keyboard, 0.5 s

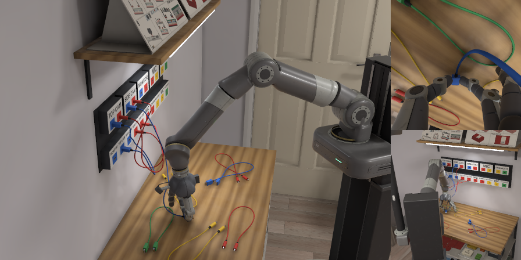R -25 1031 1457, 11 99 1, -34 3 94, 13, tips 0 -19 175, 30 97 175, 0 17 177, -30 96 176. Base. Camera 1852, 0 42 91, 100 -1 0

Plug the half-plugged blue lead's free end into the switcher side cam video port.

> r37 x12 index 0 -1 1 ring 0 -1 1
